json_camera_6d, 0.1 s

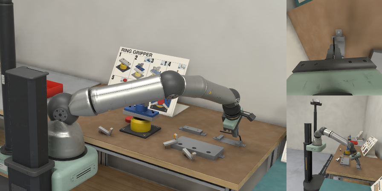R 399 164 2016, 23 69 69, -48 69 -54, 4. Base. Camera 1691, 4 -95 -32
{"arm": {"position": [0.399, 0.164, 2.016], "rotation": [0.847, 0.206, -0.490, -0.480, 0.692, -0.539], "gripper": 0.004}, "base": [0.000, 0.000, 0.000]}

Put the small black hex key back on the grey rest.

{"arm": {"position": [0.395, 0.171, 2.013], "rotation": [0.846, 0.208, -0.491, -0.483, 0.690, -0.539], "gripper": 0.000}, "base": [0.000, 0.000, 0.000]}
